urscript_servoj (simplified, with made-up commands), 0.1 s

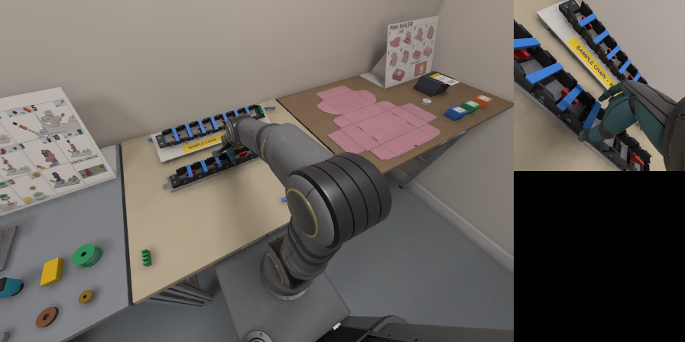R joints 0 -7 -2 125 2 26 -3, 457 1 894, 0 0 -100, 100 -1 0, 44, tips 12 1 104, 13 77 106, 6 37 60. Torso joints 409. Base. Head -27 52. Camera 6 124 1375, 55 -29 -78, -46 -89 0
servoj([0.0053, -0.1291, -0.0303, 2.1765, 0.0285, 0.4498, -0.0539])
rq_move(116)
set_thumb([0.012, 0.001, 0.104])
set_index([0.013, 0.077, 0.106])
set_middle([0.006, 0.037, 0.060])
set_torso([0.409])
set_base([0.000, 0.000, 0.0000])
set_head([-0.4772, 0.9017])

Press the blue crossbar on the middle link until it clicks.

servoj([0.0060, -0.1252, -0.0304, 2.1260, 0.0272, 0.4961, -0.0529])
rq_move(115)
set_index([0.013, 0.078, 0.105])
set_middle([0.005, 0.037, 0.062])
set_base([0.000, 0.000, 0.0004])
